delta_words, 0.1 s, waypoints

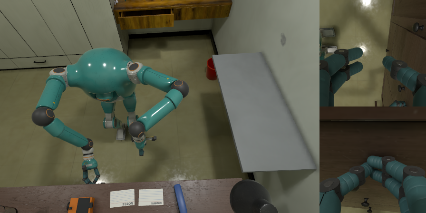R -452 1124 175, 13 49 -86, -99 0 -15, 0, tips 0 -7 145, 12 1 142, -12 2 146. L -140 965 336, -1 100 -1, 2 -1 -100, 28, tips 0 23 145, 12 -22 146, -12 -22 147. Base. Camera 1840, -4 85 53, 100 5 0

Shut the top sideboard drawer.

R right 2 up 6 near 16 tipnear 1t500502499i500502504m500499500 L near 1 cw 1 open 1t500500500i500499500m500500500 B500500500
